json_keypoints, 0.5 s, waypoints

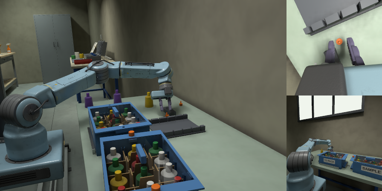R 685 73 47, -9 -53 -85, -98 18 0, 29. Base. Camera 252 -959 401, 28 93 -25, 95 -30 -4
{"arm": {"points": [695.5, 135.8, 148.6, 708.4, 68.3, 47.3, 660.7, 76.9, 47.1]}, "base": [0.0, 0.0, 0.000]}

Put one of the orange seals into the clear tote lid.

{"arm": {"points": [696.3, 138.5, 119.9, 709.2, 71.0, 18.5, 661.5, 79.6, 18.3]}}
